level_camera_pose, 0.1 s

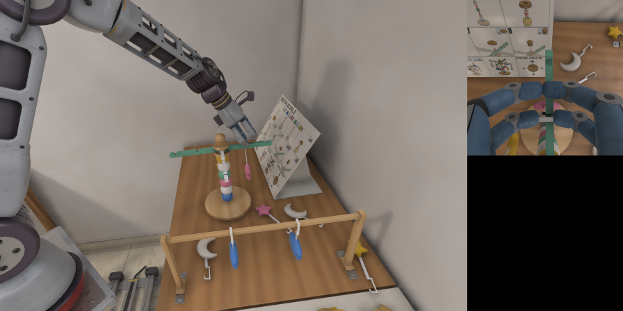R 29 368 679, 50 86 5, 14 -2 -99, 0, tips 19 -9 130, 18 4 130, -18 15 130, -18 -15 131. Base. Camera 1382, -4 53 85, 100 8 0
R507592420550586505514498401000t500500500i500500500m500500500r500500500 B500500500

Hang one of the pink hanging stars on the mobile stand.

R507594419550586505513498401000t500501500i500497499m500498499r500503499
